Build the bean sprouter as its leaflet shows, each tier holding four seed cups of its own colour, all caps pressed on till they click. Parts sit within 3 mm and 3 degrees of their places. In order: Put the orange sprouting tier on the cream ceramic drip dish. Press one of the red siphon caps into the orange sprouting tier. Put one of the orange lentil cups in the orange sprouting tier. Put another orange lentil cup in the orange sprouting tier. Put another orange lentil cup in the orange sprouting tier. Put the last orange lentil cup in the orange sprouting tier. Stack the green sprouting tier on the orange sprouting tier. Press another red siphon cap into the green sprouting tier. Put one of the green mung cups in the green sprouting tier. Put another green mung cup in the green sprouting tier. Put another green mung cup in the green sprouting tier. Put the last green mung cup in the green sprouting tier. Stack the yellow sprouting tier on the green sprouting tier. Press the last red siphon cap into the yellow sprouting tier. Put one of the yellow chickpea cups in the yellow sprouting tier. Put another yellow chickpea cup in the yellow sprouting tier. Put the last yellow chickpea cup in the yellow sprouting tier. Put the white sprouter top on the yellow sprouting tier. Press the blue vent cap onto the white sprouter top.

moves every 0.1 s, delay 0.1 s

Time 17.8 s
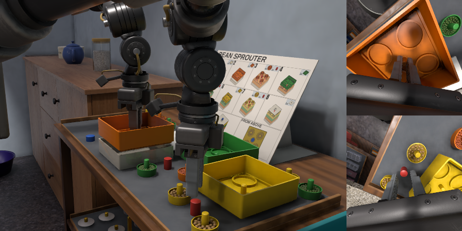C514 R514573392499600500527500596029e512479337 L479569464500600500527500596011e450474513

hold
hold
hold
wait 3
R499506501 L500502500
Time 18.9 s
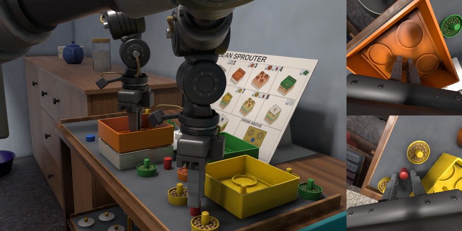C514 R514578392500600500527500596029e514482338 L479571464500600500527500596011e451476513

R499506500 L499503500
hold
hold
R500500500
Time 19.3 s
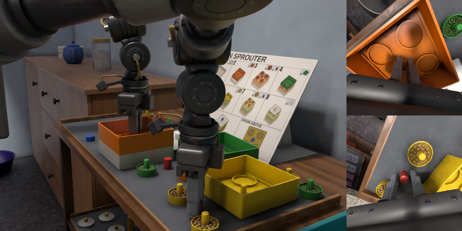C514 R514580392500600500527500596029e514483338 L479572464500600500527500596011e451477513

R500500500500500500471
hold
hold
hold
hold
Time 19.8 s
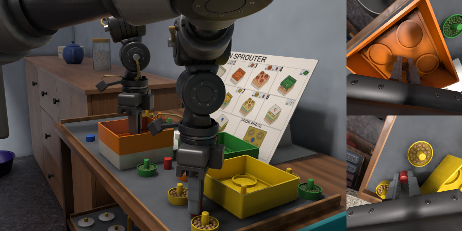C514 R514580392500600500527500596018e514484338 L479572464500600500528500596011e451477513

hold
L500501500500501500514
hold
L500501500500500500500
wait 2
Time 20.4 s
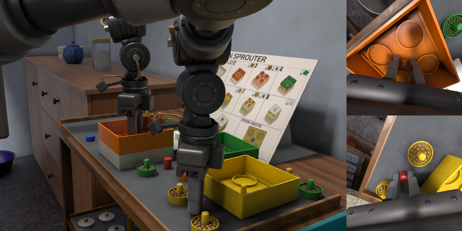C514 R514580392500600500527500596018e514484338 L479572464500600500528500596025e451477512

hold
R499495501 L500495500
R499487503 L500487501
R495477512500501500500 L496476507500502500500
R488469524499502500500 L491467517500504500500
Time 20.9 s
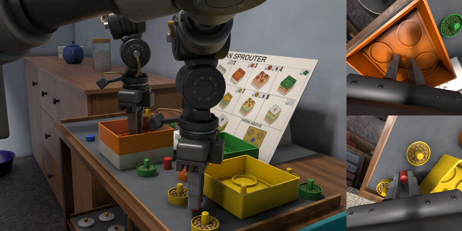C514 R513575394500600501528499596018e514480339 L479567465500600500529500596025e449473514

R482470536499502500500e504472536 L485467530500507500500e478471527
R478477545500502500500e505476545 L480475540500510500500
R477483549500502500500e505481551 L477487546500511500500
R476486550500502500500e503484554 L477497548500512500500
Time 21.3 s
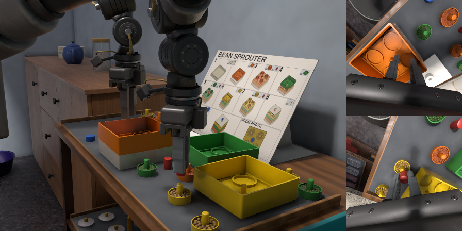C514 R504564414500600500531500595018e515471357 L470557482501600500542500591025e439464527

R476487550500503501500e499484554 L477507548500512501500
R476487550 L477515547500512501500
R477486549501502500500 L478520544500511500500
R477486549501503500500 L478522543500510500500
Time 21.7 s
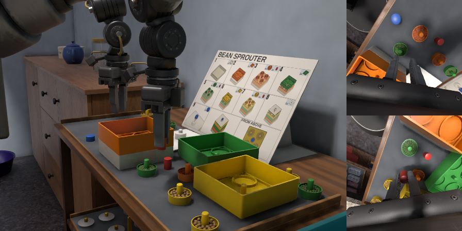C514 R495560431500600500534500594018e514465379 L462562499500600500555500583025e429467544

R476489550500503500500 L482522535501508500500
R475494550500502500500e485493553 L489520521501505500500
R476502550501502500500 L496515509
R479511547501503500500 L499507502500501501500
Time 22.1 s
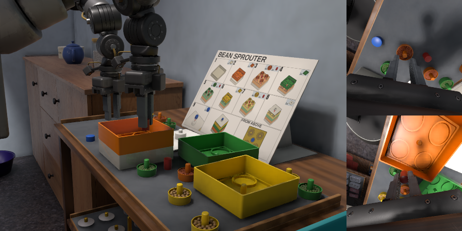C514 R485557453500600500538500593018e508462401 L456570509500600500562500578025e424473552

R482516538
R487516526 L501499499500500500500
R493512514501501500500
hold
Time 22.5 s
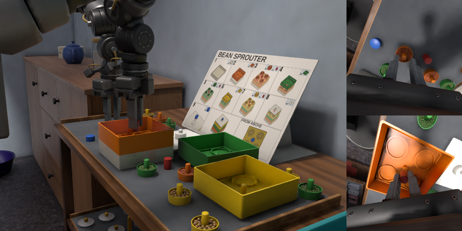C514 R479563465500600500540500592018e504468414 L457571509500600500562500578025e424474553

hold
hold
R500500500
L499501500
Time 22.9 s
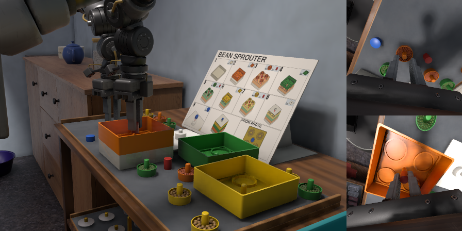C514 R479563464500600500540500592018e504468414 L457570509500600500562500578025e424473552

R500504500 L499506500
R500509500 L500511500
R500513500 L500513500e504507499
R500515500 L500513500
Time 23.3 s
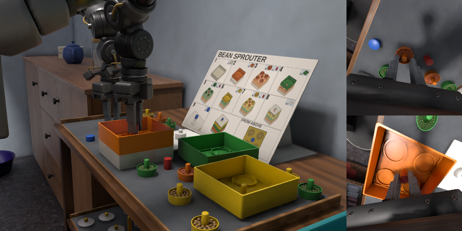C514 R479567465500600500540500592018e505470415 L457575509500600500562500578025e425476553

R500515500 L500509500
R500513500 L500505500500500500475
R500510500 L500502500
R500509500
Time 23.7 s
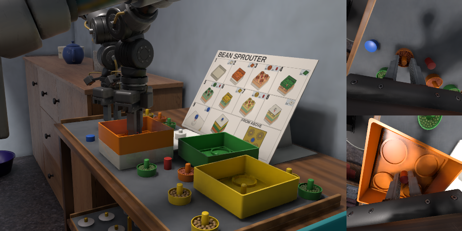C514 R479571465500600500540500592018e505474416 L456577509500600500562500578019e426478553

hold
hold
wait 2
R500505500
R500501500500500500511
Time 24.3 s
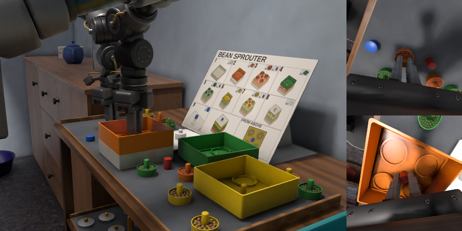C514 R479571465500600500540500591018e505474416 L456577509500600500562500578010e426478552

R500500500
hold
hold
R500498500 L500499500
R500491500 L500491500
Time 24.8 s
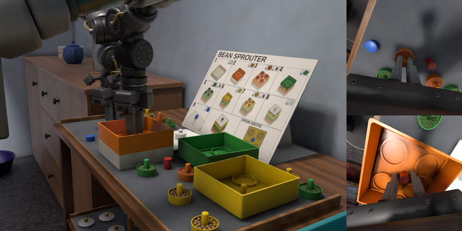C514 R479571465500600501540499591029e505473416 L456577509500600500562500578010e425478553

R500482499 L501481498
R502468497 L508469490500503500500
R506458493500500500496e494467483 L516460480500507500500
R516458483500502500500 L523458471500510500500
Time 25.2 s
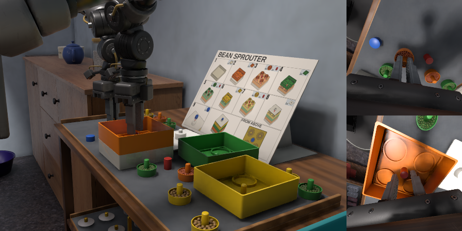C514 R480561464500600501540499592029e504464412 L459567507500600500565500576010e426469549

R526468472499503500500 L526461466500512500500
R534483464499504501500 L528465464500513500500e516474462
R538495462500504500500 L531470463500513500500e517477458
R537505461500504500500 L533482460500514500500
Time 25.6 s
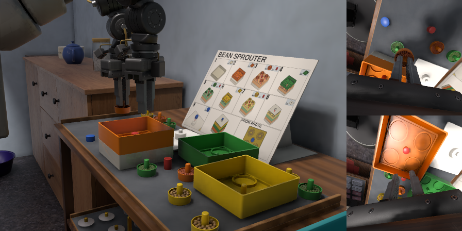C514 R491550452500600500544500590025e508459394 L470552493500600500577500564010e432459534

R535512462500504500500 L532498459500514500500
R535519464499504500500 L525520469500511499500
R534524466499504500500 L516536481500507499500
R526531475500503500500 L507538492
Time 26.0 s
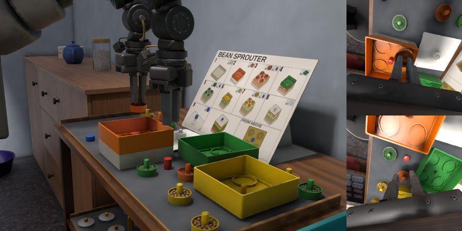C514 R506556437500600500549500587025e514465379 L481554479499600500587500550010e443463520

R516535484500502499500e510522488 L502528498
R507531492e507518499 L499514501
R501522497 L498505501
R499512500
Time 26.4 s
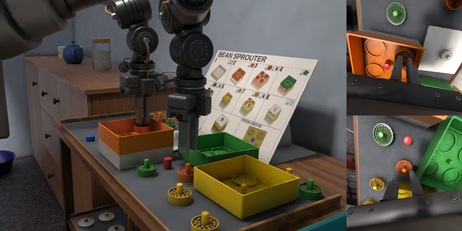C514 R512569431500600500551500586025e517473376 L482564478500600500587500549010e445469520

hold
hold
hold
R500505500 L500503500
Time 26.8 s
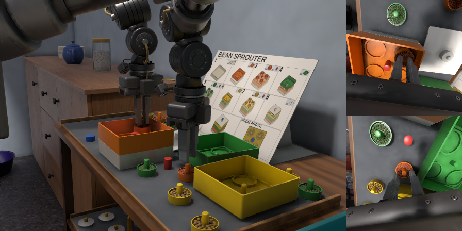C514 R512571431500600500551500586025e517474376 L482564478500600500587500549010e445469520

R500511500 L500507499
R500514500 L500509499
R500513500 L500507500
R500509500 L499505500
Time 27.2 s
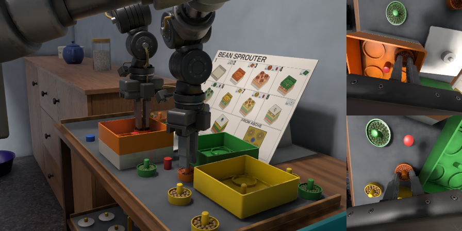C514 R512576431500600500552500586025e518477377 L483567477500600500587500549010e446471520

R500505500 L499503500
Le500498498
hold
hold
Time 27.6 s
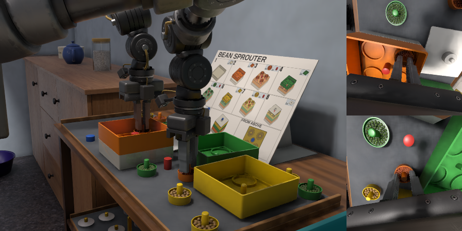C514 R512577431500600500552500586025e519478377 L482567477500600500587500549010e446471520

R500500500500500500475 L500501500500500500515
hold
hold
hold
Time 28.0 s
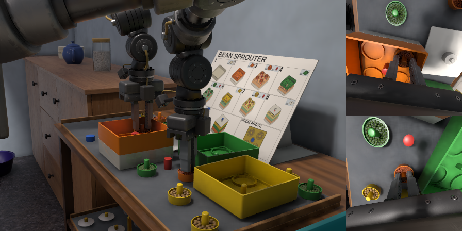C514 R512577431500600500552500586010e519478377 L482568477500600500587500549025e446471520

R500498500 L500498500
R500490500 L500492500
R498480501 L500484501500501500500
R488468506500501500500 L499474507500502500500
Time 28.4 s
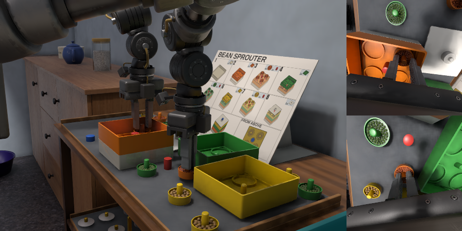C514 R512573431500600500551500586010e518476377 L483565477500600500588500548025e445469520

R477459513500503500500 L500468516500504500500
R468457518500503500500e486467516 L500477531500508500500
R464460522499504501500 L501491544500511500500
R461465524499504501500 L501504550500513500500
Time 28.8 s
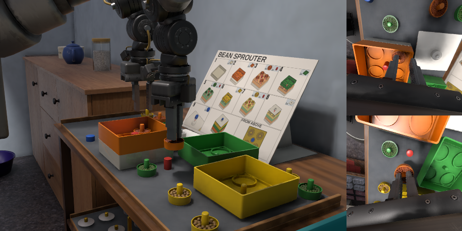C514 R500556437501600500555499583010e513463382 L483555489500600500592500539025e439462527

R458471526500504501500 L502512551500513500500e486503526
R453484527500505500500 L502517549500513500500e488506523
R453499526500505500500 L501518548500513500500
R463520521500504500500 L501520545500512500500
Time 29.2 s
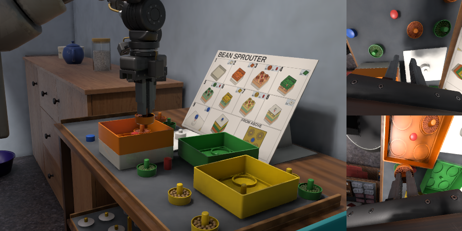C514 R480550449501600500561499579010e506457396 L483562512500600500598500519025e434465537

R477535514 L501521540500510500500
R490537507 L502520524501506500500
R497528501 L501517509
R499515499e503508504 L500510501
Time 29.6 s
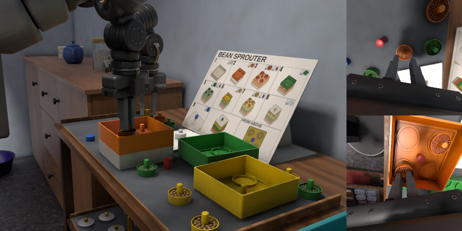C514 R476562452500600500562500578010e507466407 L484570520500600500599500511025e433470542

hold
R499500500500500500500
R500499500
hold
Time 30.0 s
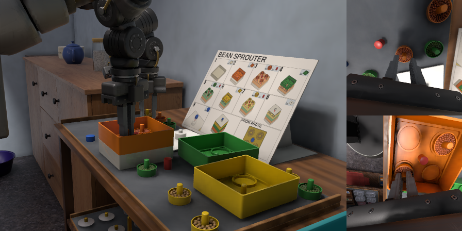C514 R475564452500600500562500578010e507467407 L483571521500600500599500512025e433471542

R501502500 L500503499
R500505500 L499508499
R499508500 L499512500
R499508500 L499514501
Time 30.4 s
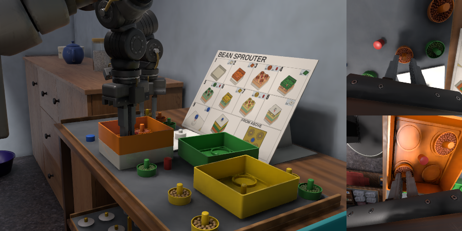C514 R476565452500600500562500578010e508468407 L483573520500600500599500512025e434473542

R500507499 L500511500
R500504499 L500507499
R500502500 L500503499
hold
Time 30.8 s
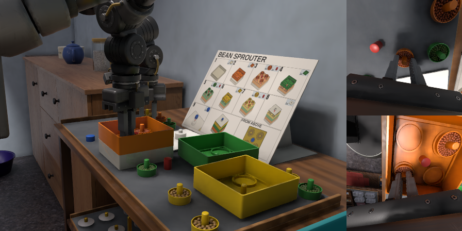C514 R476567452500600500562500578010e508470408 L483577520500600500599500512025e434475542

hold
R500500500500500500515 L500500500500500500475
hold
L500500500
hold
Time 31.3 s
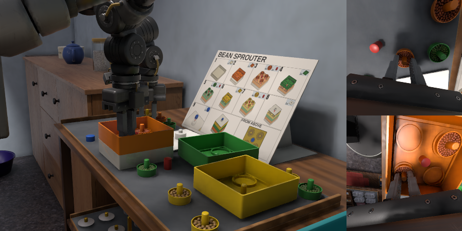C514 R476567452500600500562500578025e508470408 L483577520500600500599500512013e434475542

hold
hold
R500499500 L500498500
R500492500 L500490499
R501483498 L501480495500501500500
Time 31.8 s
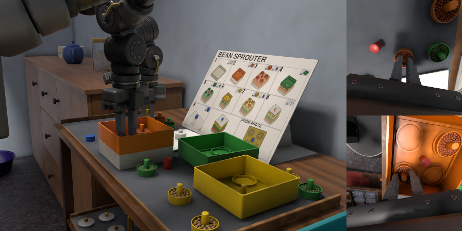C514 R476566452500600500562500578025e508469408 L483576520500600500599500512010e434475542

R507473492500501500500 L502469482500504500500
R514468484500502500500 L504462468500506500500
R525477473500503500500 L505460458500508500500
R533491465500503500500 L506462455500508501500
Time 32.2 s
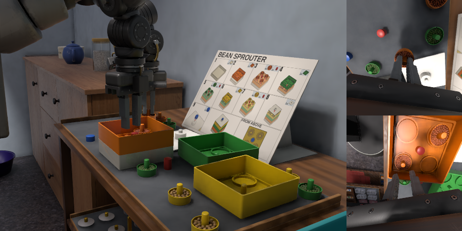C514 R483555444501600500565499576025e509462396 L485559507500600500600500502011e435465536

R538500461500504501500e511501449 L507468452500509501500
R538501461500504500500 L508477449500510500500
R537501462500504500500 L508487445500511500500
R537502462500504500500 L507495443499511500500
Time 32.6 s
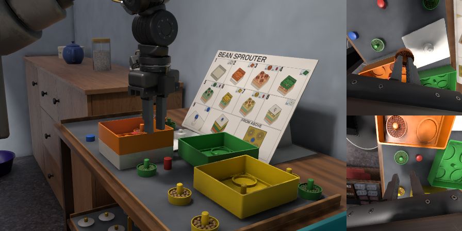C514 R499556428500600501569500573025e513463375 L488551485500600501599500488010e440459522

R537502462499504500500 L508500442499511500500e517499456
R535502464499503499500 L508504444500510500500
R527501473500502499500 L506514454500508500500
R517500482500502500500 L504526467499506500500
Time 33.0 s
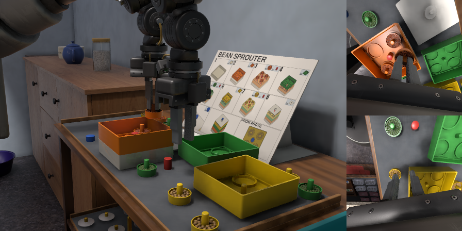C514 R511557416500600501571500570025e514467358 L491553466500600501597501476010e447461504

R508500492 L503530482499504499500
R503500499 L501526493
L500515499
L499505500500500500500
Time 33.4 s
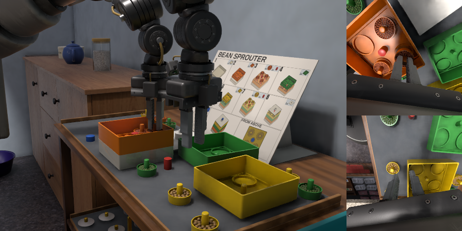C514 R513557414500600500572500569025e514467356 L492564461500600500596500472010e451468501

hold
hold
hold
L500503501
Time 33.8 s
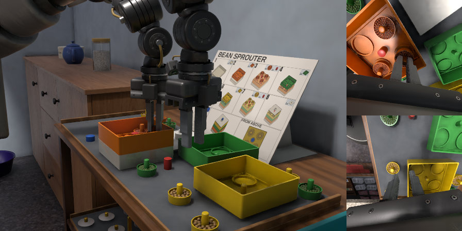C514 R513557414500600500572500569025e514467356 L492564461500600500596500472010e451468501

L500507501
L499509500
L500508500
L500505500
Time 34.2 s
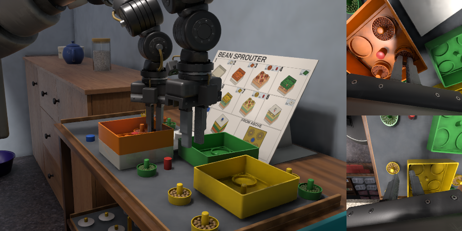C514 R513557414500600500572500569025e514467356 L492567461500600500596500472010e452470501

L500503500500500500515
hold
hold
hold
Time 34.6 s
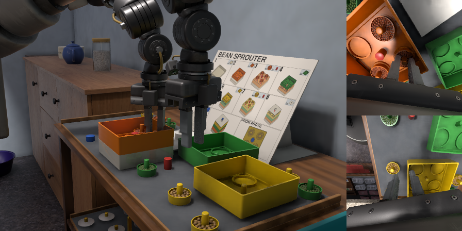C514 R513557414500600500572500569025e514467356 L492568461500600500596500472025e452471501

R500500501 L500498500
R502501506 L500490500
R506503514500501500500 L500481502
R511505527500503500500 L500472513500502500500
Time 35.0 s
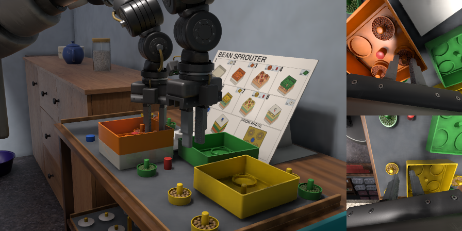C514 R514557416500600500573500569025e514468359 L492564461500600500596500472025e451468501

R516508538500504499500e504501540 L500469527500503500500
R518509545500504499500 L500479542500505500500e484480526
R519509547500503500500 L499492552500507500500e485488532
R520510547500504500500 L500499557500507500500e486494535
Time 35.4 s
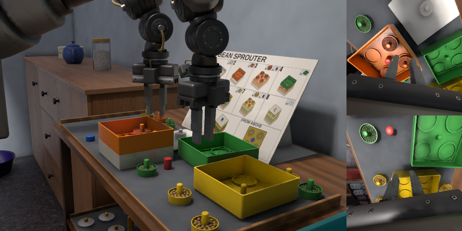C514 R521561433500600500576501565025e516469376 L492555477500600500594500466025e445461511

R520510546500504499500 L500501557500507500500e486497534
R519510546501504499500 L500504558500507501500
R517510543501503499500 L500507558500507500500
R514510531500502499500 L500509557500507500500
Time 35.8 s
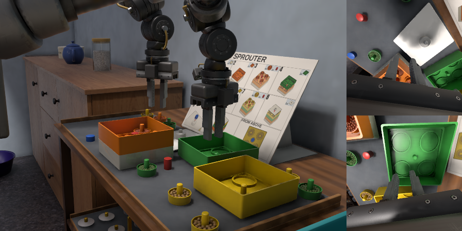C514 R529565452500600500580500561025e514474396 L492557501500600500590500456025e439461525

R509510519500502500500 L500510556501507500500e490512528
R504506508 L501510556501507500500e490517530
L501510555500508500500e491520529
L500510556500507500500e491521527
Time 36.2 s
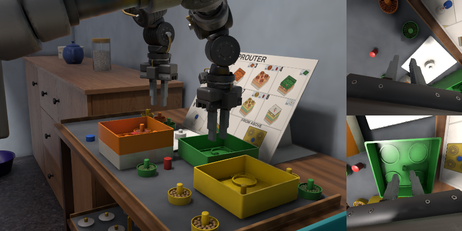C514 R531568457499600500581501559025e513477402 L492561524500600500585500447025e435467537

L500510556501507500500e492522523
R500500500 L500511554501507500500e494520518
L500512549501506500500e496520514
L500516531500504500500e499520510
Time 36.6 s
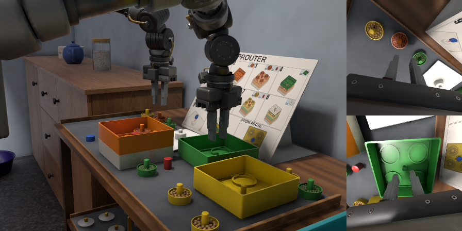C514 R531568457500600500581500559025e513477402 L492566548500600500579500439025e432476545

L500518514e501518506
L501512503
L501504500501500499500
hold
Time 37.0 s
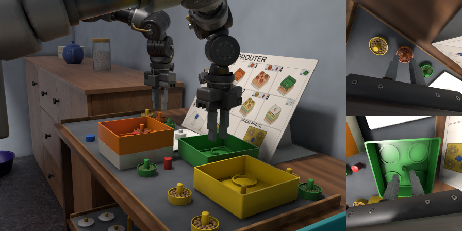C514 R531568457500600500581500559025e513477402 L492571550500600500578500438025e433481547

hold
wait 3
R500500499
hold
hold
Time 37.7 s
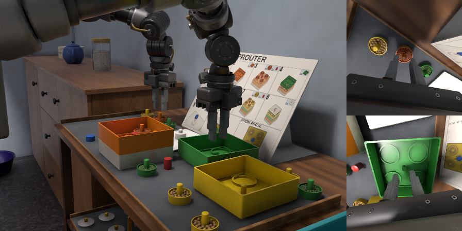C514 R531568457500600500581500559025e513477402 L492571550500600500578500438025e432481547

hold
L499506499
L499511499
L499514500
L500512500
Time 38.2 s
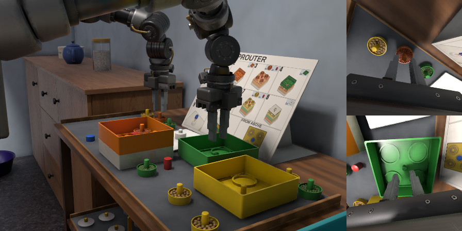C514 R531568457500600500581500559025e513477402 L492574549500600500578500438025e433483547

L500509500
L500505500
L500502500
hold
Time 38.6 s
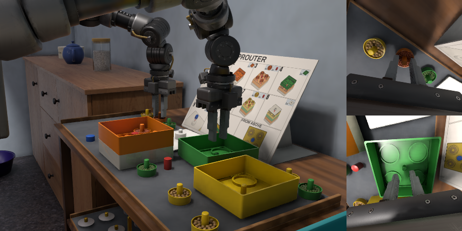C514 R531568457500600500581500559025e513477402 L492577550500600500578500438025e433485547

L500500500500500500475
hold
hold
hold
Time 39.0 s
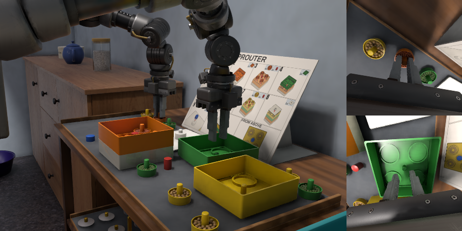C514 R531568457500600500581500559025e513477402 L492577550500600500578500438010e433485547

L500499500
L500491500
L499483498
L496475488500502500500
